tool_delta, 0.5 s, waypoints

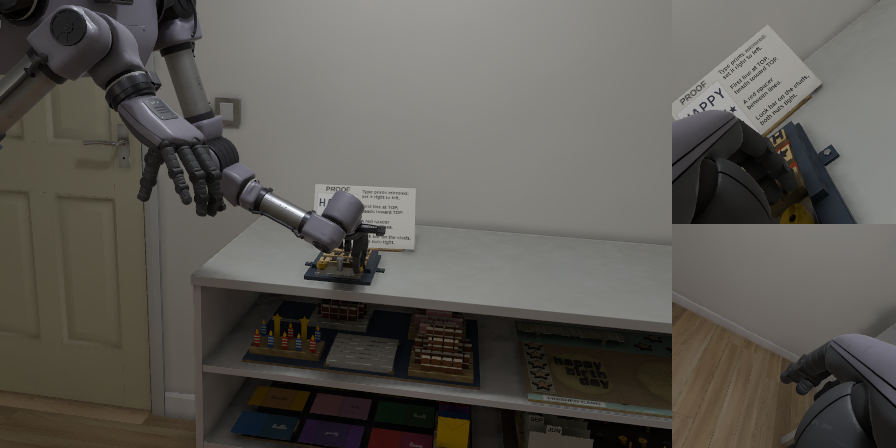R -204 213 893, 0 100 0, 90 0 -43, 96, tips 15 -12 123, 26 105 124, 5 106 125, -16 106 122, -40 102 103. L 73 514 1560, 5 97 25, -18 26 -95, 33, tips 14 -22 125, 23 -70 126, 5 -70 125, -11 -40 66, -27 -38 59. Base. Camera 558, 1 26 97, 100 -4 0

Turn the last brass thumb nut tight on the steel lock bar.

R500500500 L501509505481500500487t501493500i500505500m500503500r500500501l500500501 B500500500
